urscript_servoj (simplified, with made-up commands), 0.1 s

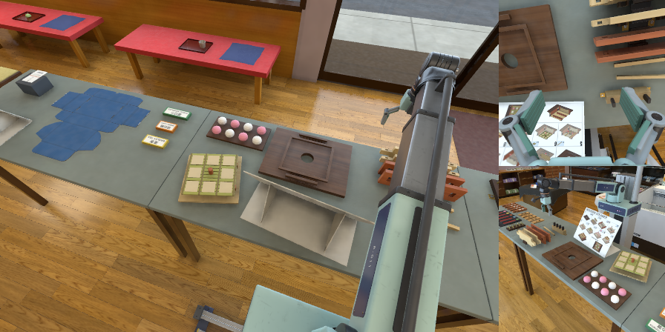R joints 7 99 204 96 0 -100 -2, 793 -95 291, 0 0 -100, -10 -100 0, 96. Torso joints 704. Base. Camera 25 195 886, 57 20 -79, 33 -94 0
servoj([0.1271, 1.7361, 0.204, 0.096, 0.0003, -1.7372, -0.0311])
rq_move(0)
set_torso([0.704])
set_base([0.000, 0.000, 0.0000])

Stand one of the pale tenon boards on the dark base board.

servoj([0.1859, 1.6875, 0.215, 0.108, 0.0003, -1.6884, 0.2852])
